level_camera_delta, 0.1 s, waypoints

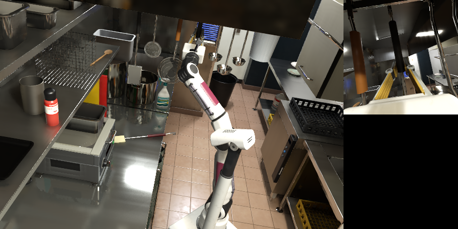R 192 410 1393, 17 -38 91, 98 -1 -19, 19. Camera 1342, 8 54 84, 99 -14 0

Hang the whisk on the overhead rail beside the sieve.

R498500481500500500481
